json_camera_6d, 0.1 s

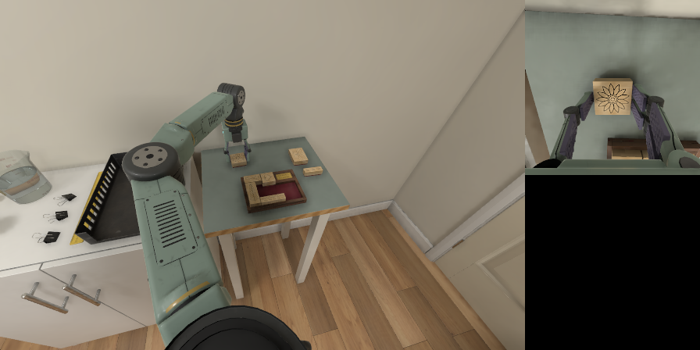R -98 -73 821, 0 71 70, 96 -18 19, 62. Camera 552, 0 -72 -70
{"arm": {"position": [-0.098, -0.073, 0.821], "rotation": [-0.264, -0.676, 0.688, 0.964, -0.184, 0.190], "gripper": 0.062}}

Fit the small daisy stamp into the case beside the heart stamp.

{"arm": {"position": [-0.098, -0.073, 0.821], "rotation": [-0.264, -0.676, 0.688, 0.965, -0.184, 0.189], "gripper": 0.052}}
